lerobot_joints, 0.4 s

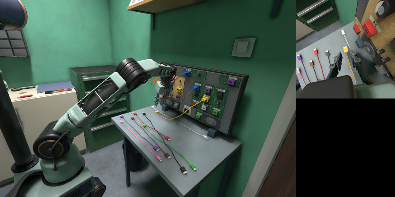R joints 29 48 50 67 -16 65 -58, 675 76 95, 16 37 -91, 93 -36 1, 30. Torso joints 147. Base. Camera -14 -516 488, 65 67 -37, 72 -69 2
{"j1.pos": 28.7, "j2.pos": 48.3, "j3.pos": 50.4, "j4.pos": 66.8, "j5.pos": -15.9, "j6.pos": 65.3, "j7.pos": -57.6, "grip.pos": 22, "t1.pos": 146.5, "forward.pos": 0.0, "left.pos": 0.0, "turn_left.pos": 0.0}

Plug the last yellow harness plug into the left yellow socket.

{"j1.pos": 27.6, "j2.pos": 50.9, "j3.pos": 50.2, "j4.pos": 68.7, "j5.pos": -18.1, "j6.pos": 60.9, "j7.pos": -56.1, "grip.pos": 22, "t1.pos": 146.3, "forward.pos": 0.0, "left.pos": 0.0, "turn_left.pos": 0.0}
